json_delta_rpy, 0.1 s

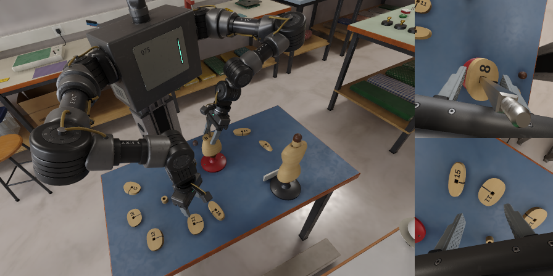R 480 -239 122, 0 0 -100, 34 -94 0, 67. L 332 2 171, -16 -43 -89, -94 34 0, 59. Base. Camera 834 -407 809, -56 44 -71, 70 71 -11

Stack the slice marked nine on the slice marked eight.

{"left": {"position": {"x": 1.4, "y": 5.7, "z": 1.7}}}
